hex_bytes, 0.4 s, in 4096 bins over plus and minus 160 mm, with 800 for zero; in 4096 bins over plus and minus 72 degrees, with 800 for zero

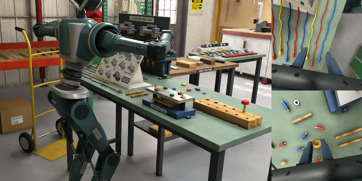R 178 376 1657, 2 100 -2, -89 1 -45, 23. L -370 325 2164, 0 100 0, -81 0 -59, 50. Base. Camera 506, 1 28 96, 100 -3 0

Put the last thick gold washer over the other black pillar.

AEFB606DD8017F5800FFF8008008008008008008C4800800800
